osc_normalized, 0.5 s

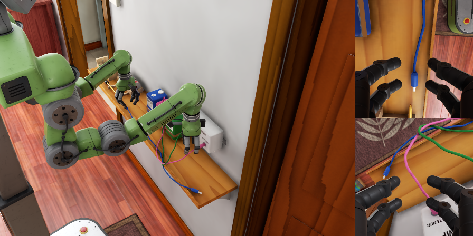R 496 -318 177, 1 1 -100, 58 82 2, 36, tips 19 -26 146, 18 26 146, -18 26 146, -18 -26 146. L 560 215 57, -1 -5 -100, -99 13 0, 36, tips 19 26 147, 18 -26 146, -18 -26 147, -18 26 147. Base. Camera -204 -1043 1140, 51 58 -63, 76 -65 1

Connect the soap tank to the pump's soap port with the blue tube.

[-0.208, -0.274, -0.397, 0.042, 0.042, -0.556, 0.42, 0.000, 0.000, 0.000, 0.000, 0.000, 0.000, 0.000, 0.000, 0.000, 0.000, 0.000, 0.000, -0.002, -0.001, 0.001, 0.000, 0.000, 0.000, 0.42, 0.000, 0.000, 0.000, 0.000, 0.000, 0.000, 0.000, 0.000, 0.000, 0.000, 0.000, 0.000, 0.000, 0.000, 0.000]
